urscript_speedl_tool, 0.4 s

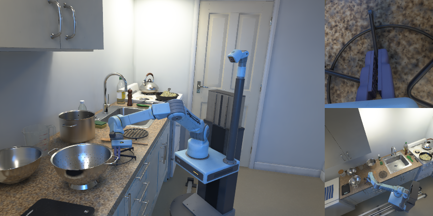R -208 535 1031, 12 71 -70, -99 0 -17, 4. Base. Camera 558, 1 25 97, 100 -4 0

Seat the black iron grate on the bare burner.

speedl(in_tool([0.123, -0.012, -0.131, 0.00, 0.00, 0.00]), a=5)
rq_move(255)
set_base([0.000, 0.000, 0.000])
